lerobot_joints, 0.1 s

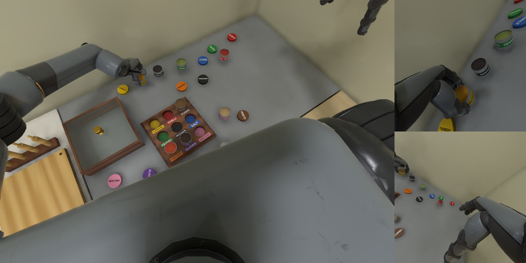R joints -21 53 61 133 79 -102 6, 338 -503 403, 0 0 -100, 100 0 0, 96, tips 17 -13 122, 29 106 123, 6 107 125, -13 40 67. L joints 69 29 -90 51 -111 29 -147, 674 26 42, 0 0 -100, -94 33 0, 39, tips 17 -18 124, 26 -75 125, 6 -73 124, -13 -40 64. Torso joints 801. Base. Head -23 69. Camera 102 -22 670, 33 -14 -93, -39 -92 0
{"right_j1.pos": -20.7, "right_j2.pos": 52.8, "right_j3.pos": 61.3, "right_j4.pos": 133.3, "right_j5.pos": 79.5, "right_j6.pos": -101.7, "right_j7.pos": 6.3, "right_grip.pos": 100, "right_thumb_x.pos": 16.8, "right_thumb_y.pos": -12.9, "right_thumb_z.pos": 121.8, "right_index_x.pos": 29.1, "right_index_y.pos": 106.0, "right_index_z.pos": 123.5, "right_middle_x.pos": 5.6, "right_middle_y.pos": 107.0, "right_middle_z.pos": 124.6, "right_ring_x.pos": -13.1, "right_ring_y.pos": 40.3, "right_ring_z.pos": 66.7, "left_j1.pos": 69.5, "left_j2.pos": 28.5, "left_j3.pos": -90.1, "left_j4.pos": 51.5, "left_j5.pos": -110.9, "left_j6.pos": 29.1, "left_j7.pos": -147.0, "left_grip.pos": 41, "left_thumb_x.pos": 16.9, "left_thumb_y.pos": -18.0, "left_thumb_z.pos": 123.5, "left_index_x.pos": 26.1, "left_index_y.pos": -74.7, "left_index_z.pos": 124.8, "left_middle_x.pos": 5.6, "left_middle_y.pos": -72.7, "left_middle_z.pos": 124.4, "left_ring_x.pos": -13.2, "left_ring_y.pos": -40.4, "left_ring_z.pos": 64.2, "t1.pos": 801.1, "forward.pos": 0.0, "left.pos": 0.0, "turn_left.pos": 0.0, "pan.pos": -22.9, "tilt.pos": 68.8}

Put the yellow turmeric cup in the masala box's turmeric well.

{"right_j1.pos": -20.8, "right_j2.pos": 52.7, "right_j3.pos": 61.4, "right_j4.pos": 133.4, "right_j5.pos": 79.5, "right_j6.pos": -101.7, "right_j7.pos": 6.2, "right_grip.pos": 100, "right_thumb_x.pos": 16.8, "right_thumb_y.pos": -12.7, "right_thumb_z.pos": 121.9, "right_index_x.pos": 29.1, "right_index_y.pos": 105.9, "right_index_z.pos": 123.5, "right_middle_x.pos": 5.6, "right_middle_y.pos": 107.0, "right_middle_z.pos": 124.6, "right_ring_x.pos": -13.0, "right_ring_y.pos": 40.1, "right_ring_z.pos": 66.9, "left_j1.pos": 70.7, "left_j2.pos": 30.1, "left_j3.pos": -90.2, "left_j4.pos": 54.3, "left_j5.pos": -111.6, "left_j6.pos": 30.3, "left_j7.pos": -145.2, "left_grip.pos": 25, "left_thumb_x.pos": 17.9, "left_thumb_y.pos": -30.0, "left_thumb_z.pos": 121.5, "left_index_x.pos": 25.1, "left_index_y.pos": -67.7, "left_index_z.pos": 123.8, "left_middle_x.pos": 5.6, "left_middle_y.pos": -65.7, "left_middle_z.pos": 123.4, "left_ring_x.pos": -13.2, "left_ring_y.pos": -40.4, "left_ring_z.pos": 61.2, "t1.pos": 801.2, "forward.pos": 0.0, "left.pos": 0.0, "turn_left.pos": 0.0, "pan.pos": -22.9, "tilt.pos": 68.8}
